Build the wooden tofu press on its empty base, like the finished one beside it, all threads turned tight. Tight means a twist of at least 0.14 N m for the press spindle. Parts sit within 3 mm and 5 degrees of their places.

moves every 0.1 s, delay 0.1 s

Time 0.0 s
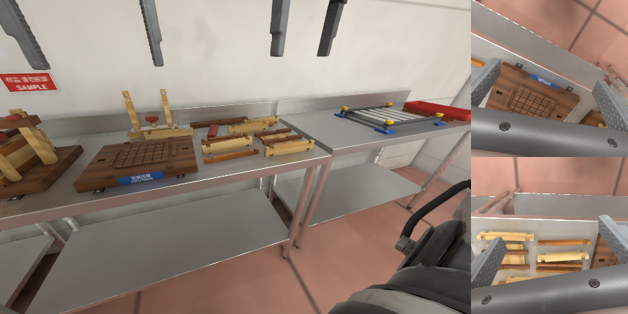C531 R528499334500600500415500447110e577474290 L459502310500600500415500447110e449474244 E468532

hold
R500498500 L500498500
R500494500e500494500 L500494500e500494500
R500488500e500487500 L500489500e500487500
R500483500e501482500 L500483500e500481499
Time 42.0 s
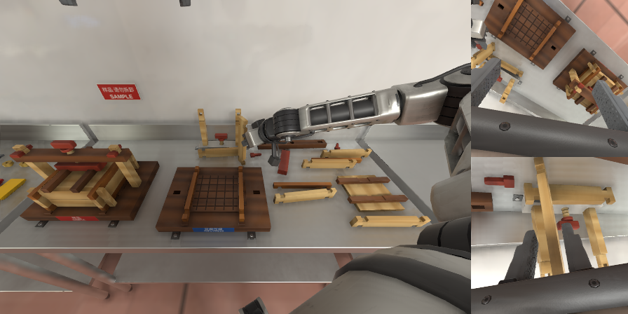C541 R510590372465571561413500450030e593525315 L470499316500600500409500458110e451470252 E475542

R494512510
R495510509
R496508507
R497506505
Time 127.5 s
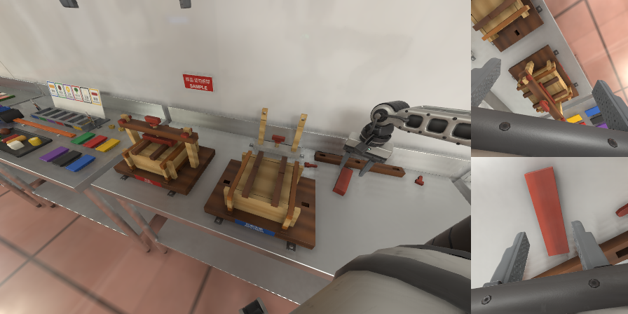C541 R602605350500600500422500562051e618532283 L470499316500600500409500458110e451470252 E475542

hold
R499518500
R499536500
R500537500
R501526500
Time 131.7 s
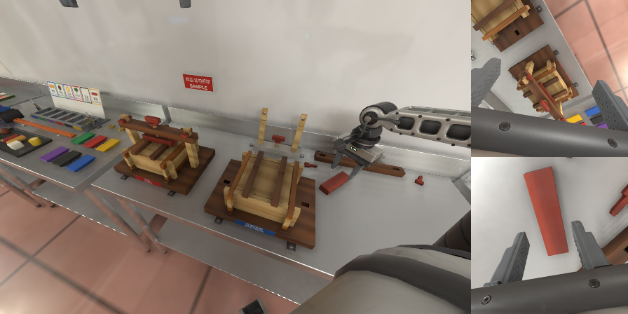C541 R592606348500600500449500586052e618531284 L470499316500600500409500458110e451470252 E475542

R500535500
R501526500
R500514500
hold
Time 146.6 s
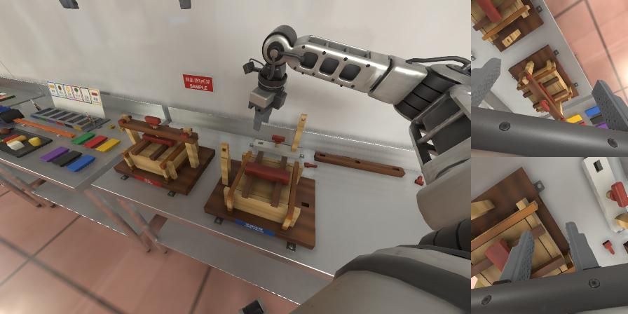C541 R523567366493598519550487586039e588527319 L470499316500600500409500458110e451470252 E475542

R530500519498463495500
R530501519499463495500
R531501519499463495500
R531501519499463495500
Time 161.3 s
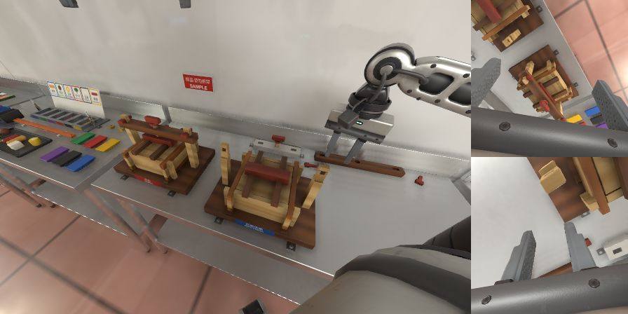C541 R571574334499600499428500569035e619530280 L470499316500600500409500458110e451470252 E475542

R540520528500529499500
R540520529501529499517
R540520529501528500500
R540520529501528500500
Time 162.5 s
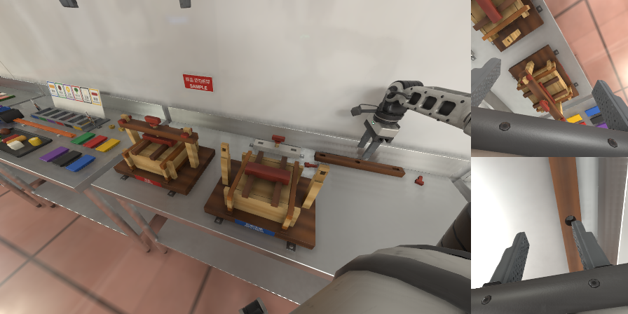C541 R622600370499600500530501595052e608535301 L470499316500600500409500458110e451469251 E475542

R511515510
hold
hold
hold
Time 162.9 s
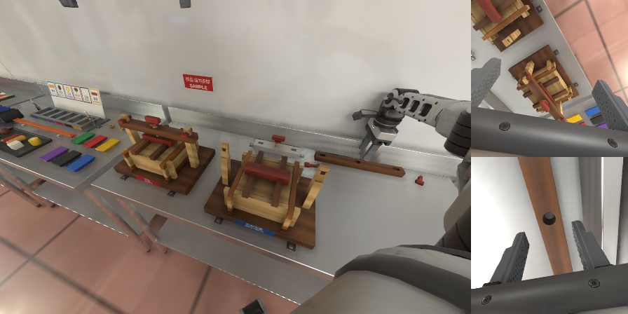C541 R626605373500600500531500595052e604536306 L470499316500600500409500458110e451470252 E475542

R499512501
R499523501
R499523500
R500516500
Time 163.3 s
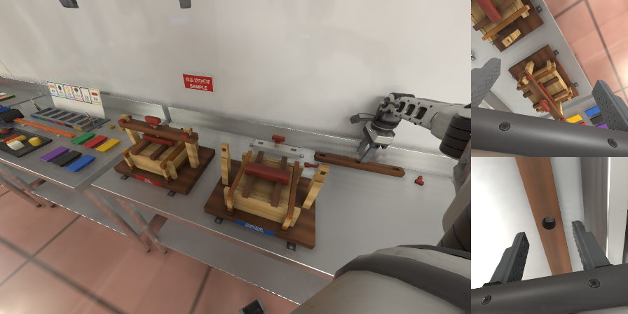C541 R626611373500600500531500595052e602539307 L470499316500600500409500458110e451470252 E475542

R500512500
R499511500
R500511500
R500509500
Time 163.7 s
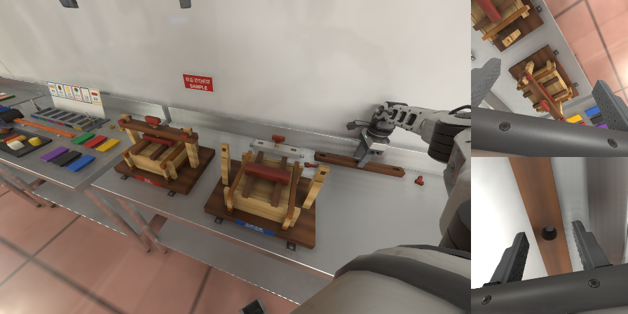C541 R626616373500600500531500595052e601541308 L470499316500600500409500458110e451470252 E475542

R500506500
hold
hold
R500500500500500500460
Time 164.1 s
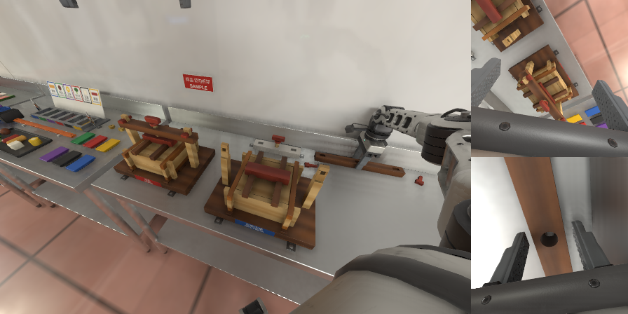C541 R626619373500600500531500595052e600543309 L470499316500600500409500458110e451470252 E475542

R500500500500500500460
R500500500500500500460
R500500500500500500490
R500500500500500500490
R500500500500500500490
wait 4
R494488498
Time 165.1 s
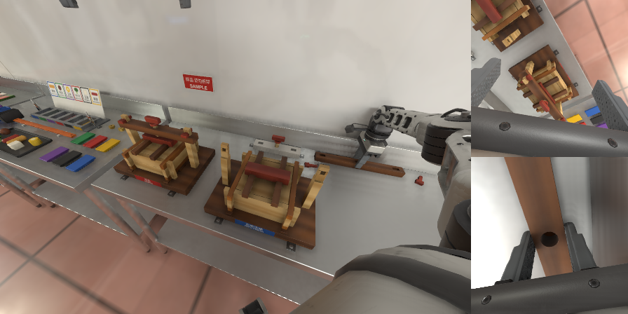C541 R626619373500600500531500595036e600543309 L470499316500600500409500458110e451470252 E475542

R486476494
R474471489
R463472486
R456474484
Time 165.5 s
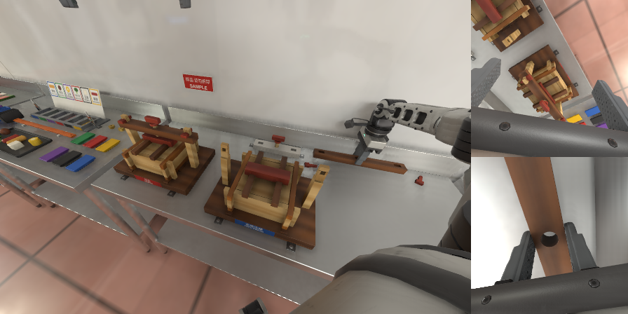C541 R618610370501600501531499595036e609535299 L470499316500600500409500458110e451470252 E475542

R455475483499501501500
R454475482
R454475483
R454475483
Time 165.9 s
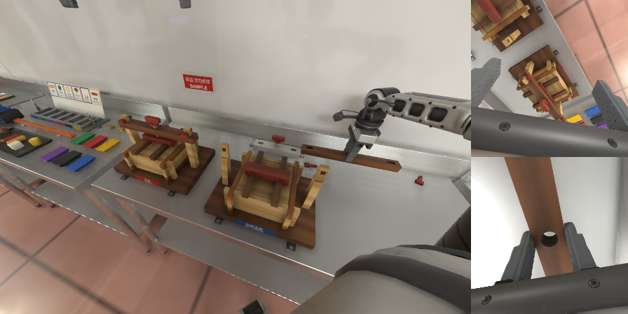C541 R599599363501600500532500595036e614532292 L470499316500600500409500458110e451470252 E475542

R454474483
R454475483
R454475483
R454475483500501501500
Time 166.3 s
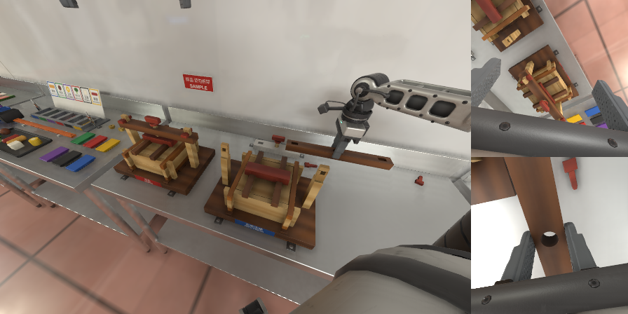C541 R580588355500600500532500595036e614531292 L470499316500600500409500458110e451470252 E475542

R454475483
R455475483
R455475483499500500500
R455475483e485495521 Le500500499
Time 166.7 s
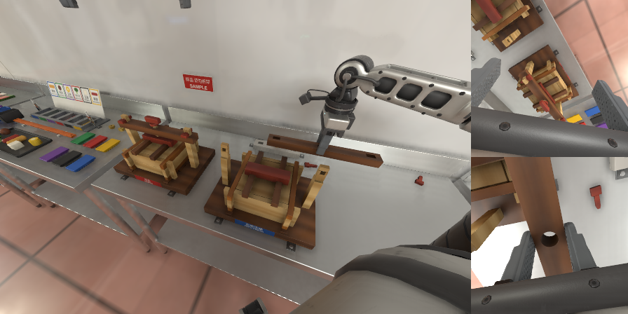C541 R560577348500600500533500594036e610531298 L470499316500600500409500458110e451470252 E475542

R455475483
R455475483
R455476482500501500500
R454479482
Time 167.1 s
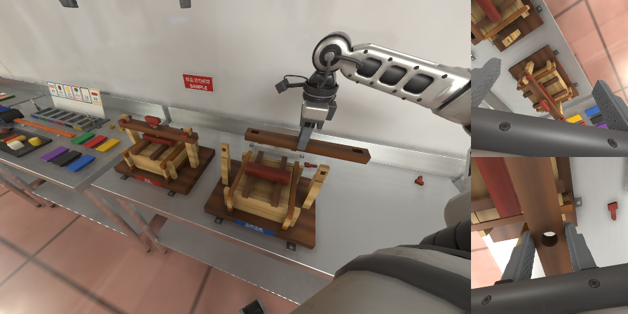C541 R541567341500600500533500594036e601528309 L470499316500600500409500458110e451470252 E475542

R455485483
R466501487
R481516493
R493516497
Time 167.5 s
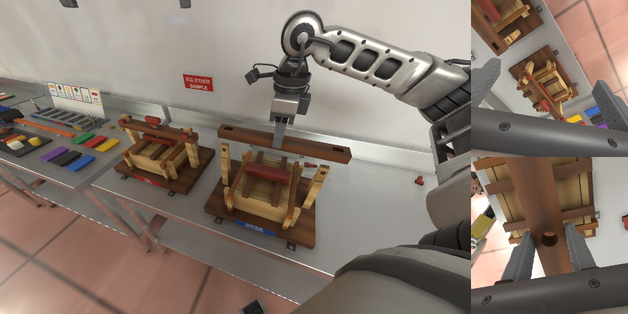C541 R525564334501600500534500594036e592528317 L470499316500600500409500458110e452470252 E475542

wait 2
R500499500
hold
R500501501
R499502501500501500500
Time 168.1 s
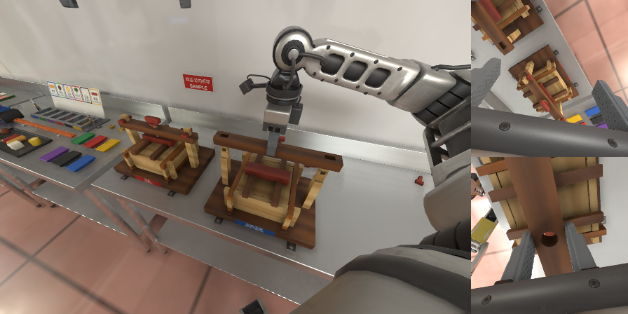C541 R524567334500600500534500594036e592528317 L470499316500600500409500458110e451470252 E475542

R499504500
R500505500
R501506500
R500505500
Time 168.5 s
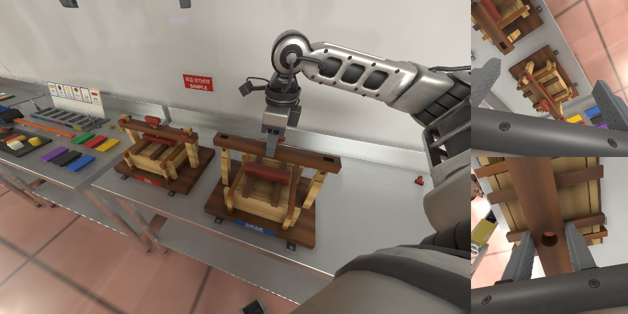C541 R523569334500600500535500594036e592529317 L470499316500600500409500458110e451470252 E475542

R500505500
R500505500
R500505500
R500505500
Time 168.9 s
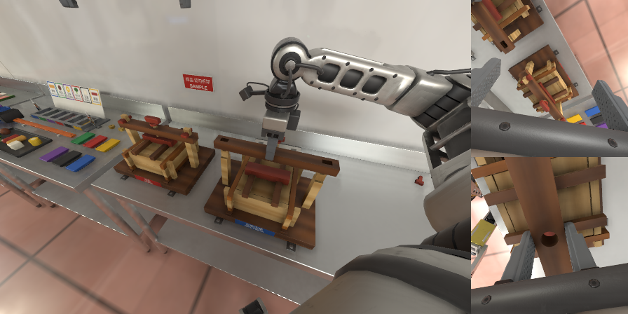C541 R523571334500600500535500594036e592530317 L470499316500600500409500458110e451470252 E475542

R500505500
R500506500
R500506500
R500505500
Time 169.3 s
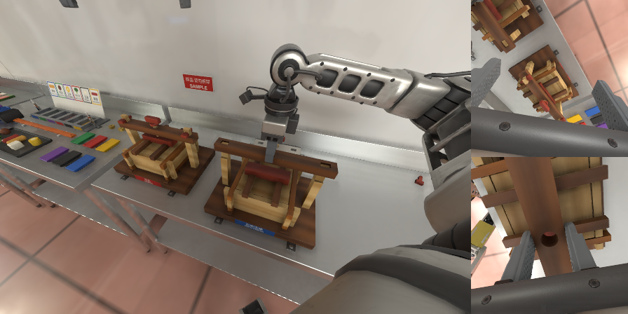C541 R523574334500600500535500594036e592531316 L470499316500600500409500458110e451470252 E475542

R500505500
R500505500
R500505499
R500505499
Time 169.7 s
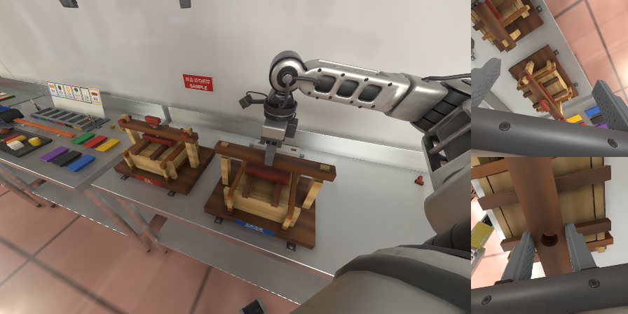C541 R523576334500600500535500594036e593532316 L470499316500600500409500458110e451470252 E475542

R500505500
R500505500
R500505500
R500505500
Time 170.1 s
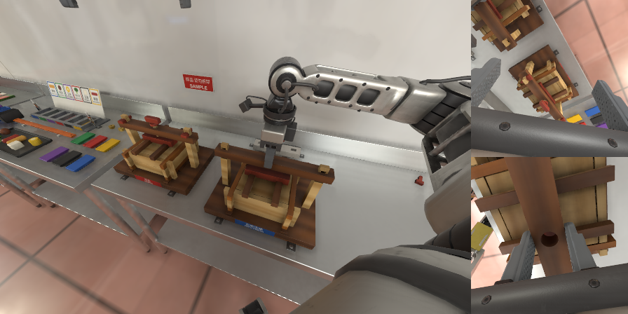C541 R523579334500600500535500594036e593532316 L470499316500600500409500458110e451470252 E475542

R500505500
hold
hold
hold
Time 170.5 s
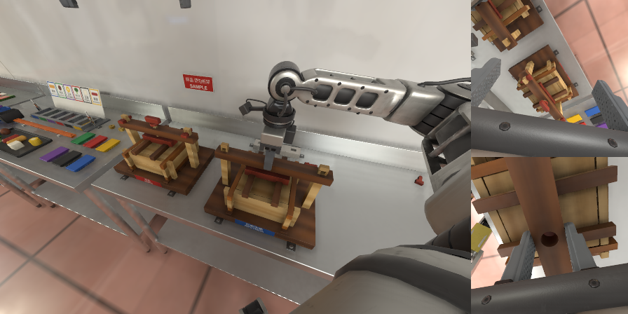C541 R523580334500600500535500594036e593533316 L470499316500600500409500458110e451470252 E475542

R500500500
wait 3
R500500500500500500514
hold
hold
